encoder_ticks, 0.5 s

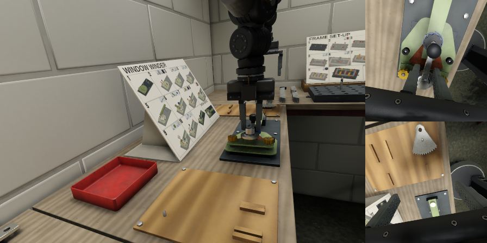R joints 122 42 -124 114 -71 16 -124, 484 -324 1033, 0 0 -100, -98 -20 0, 110. L joints 106 1 -115 114 -61 5 122, 412 32 937, 0 0 -100, -98 -21 0, 26. Torso joints 755. Base. Camera 236 549 1126, 59 -75 -29, -80 -59 -11
3431,2531,641,3342,1243,2233,633,110,3252,2060,737,3341,1352,2105,3439,26,755,0,0,2048

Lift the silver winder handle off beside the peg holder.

3431,2531,641,3342,1243,2233,633,110,3253,2061,738,3341,1352,2106,3439,0,756,0,0,2048
